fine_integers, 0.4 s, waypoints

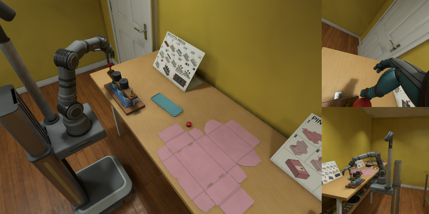R 436 321 1066, 0 0 -100, 68 74 0, 62, tips 17 5 105, 20 80 105, 5 80 106. Base. Camera 47 -860 1780, 40 58 -71, 82 -57 0
43616,32094,106644,-11381,-29250,-28,6238,1658,476,10529,1997,7955,10523,542,7993,10556,0,0,0

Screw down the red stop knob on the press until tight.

44554,30777,106611,-11358,-29278,-32,7171,400,-523,10236,1992,7927,10516,537,8020,10552,3,33,2
